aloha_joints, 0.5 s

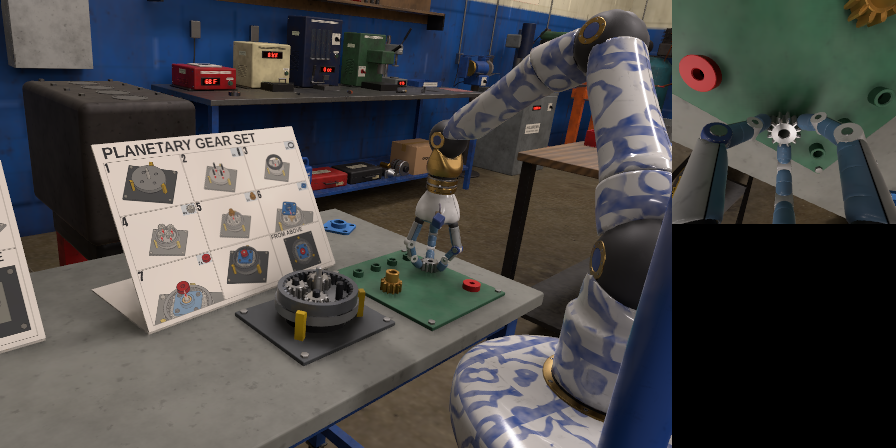R joints 37 39 38 102 -30 49 -8, 525 -71 21, 0 1 -100, 92 38 0, 36, tips 0 -26 147, 22 13 147, -22 13 147. Torso joints 505. Base. Camera -279 599 444, 83 -46 -33, -46 -89 7
[0.642, 0.688, 0.655, 1.775, -0.524, 0.860, -0.141, 0.25, 0.000, -0.026, 0.147, 0.022, 0.013, 0.147, -0.022, 0.013, 0.147, 0.505, 0.000, 0.000, 0.000]

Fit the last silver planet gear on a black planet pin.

[0.648, 0.649, 0.681, 1.785, -0.501, 0.889, -0.161, 0.12, 0.000, -0.014, 0.142, 0.010, 0.006, 0.141, -0.008, 0.004, 0.140, 0.505, 0.000, 0.000, 0.000]
